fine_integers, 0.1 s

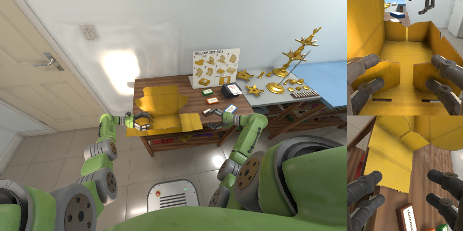R 482 -299 883, 51 68 -52, 66 8 75, 59, tips 18 -37 147, 18 38 147, -18 38 146, -18 -38 146. L 549 102 837, -2 -97 -23, -100 2 -1, 68, tips 19 41 147, 18 -42 147, -18 -37 146, -18 38 146. Base. Head -8 55. Camera 101 -10 1515, 57 -8 -82, -14 -99 0
48249,-29944,88292,14502,22591,14955,5906,1845,-3750,14678,1842,3757,14652,-1842,3782,14646,-1842,-3773,14643,54916,10163,83702,13514,-13954,10887,6760,1932,4124,14665,1842,-4236,14658,-1842,-3717,14596,-1842,3765,14632,0,0,0,-1408,9588

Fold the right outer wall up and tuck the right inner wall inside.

46461,-29837,87681,9834,22157,13977,5935,1847,-3742,14683,1842,3772,14648,-1842,3749,14665,-1842,-3826,14710,54567,9982,82758,13644,-13820,10621,5232,1809,3947,14656,1842,-3859,14651,-1842,-3823,14651,-1842,3819,14652,1,-2,-1,-1410,9588
